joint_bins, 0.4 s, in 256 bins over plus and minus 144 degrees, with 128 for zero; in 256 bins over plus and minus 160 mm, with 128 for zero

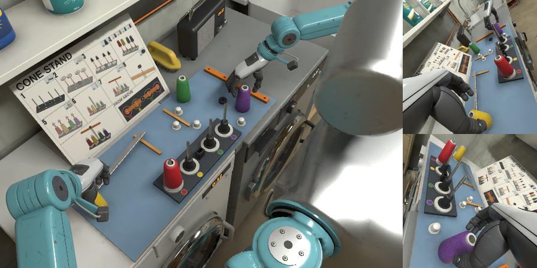R joints 89 74 -94 122 83 -44 -2, 430 -245 96, -1 0 -100, 64 77 -1, 52, tips 15 13 124, 21 80 125, 4 80 125. L joints 92 79 -75 111 108 -66 -24, 444 313 213, 0 0 -100, -57 82 0, 52, tips 15 -14 124, 21 -80 126, 4 -80 125. Torso joints 309. Base. Camera 64 435 859, 38 -47 -79, -78 -62 0

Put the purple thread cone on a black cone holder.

128 128 128 128 128 128 128 90 128 134 128 128 123 128 128 123 128 128 128 128 128 128 128 128 138 128 128 128 128 128 128 128 128 128 128 128 128 128
